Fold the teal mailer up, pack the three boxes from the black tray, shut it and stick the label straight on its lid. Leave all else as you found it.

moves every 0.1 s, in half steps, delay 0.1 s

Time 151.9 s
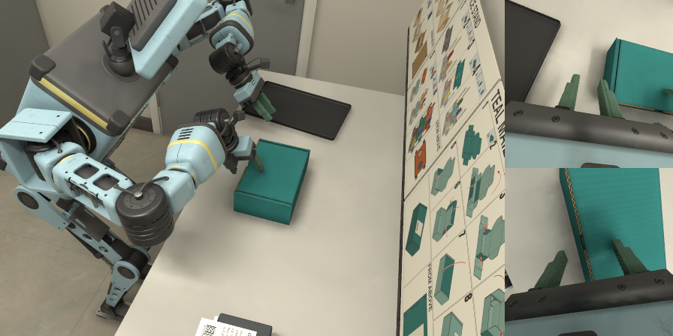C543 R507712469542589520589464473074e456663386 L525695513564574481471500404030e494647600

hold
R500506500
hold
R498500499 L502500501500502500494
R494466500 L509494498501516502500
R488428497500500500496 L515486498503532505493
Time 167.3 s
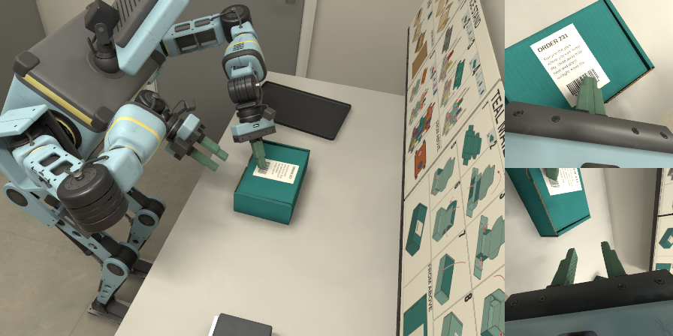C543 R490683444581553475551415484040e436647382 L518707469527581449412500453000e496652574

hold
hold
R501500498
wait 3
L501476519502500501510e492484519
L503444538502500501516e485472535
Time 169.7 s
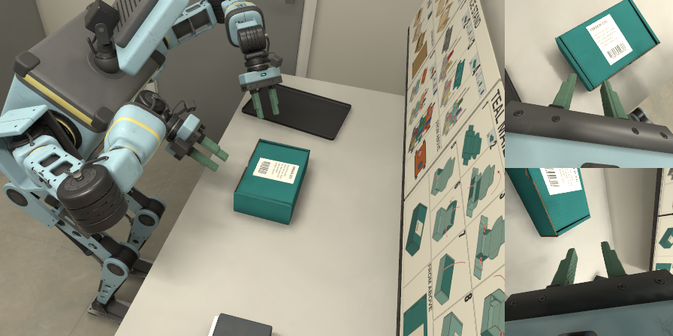C543 R490683444581553475551415484040e436647381 L522687502527582449411500453040e484648603

hold
hold
hold
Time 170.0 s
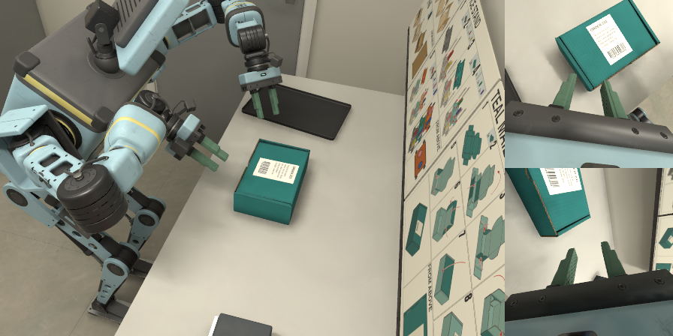C543 R490683444581553475551415484040e436647381 L522687502527582449411500453040e484648603

done
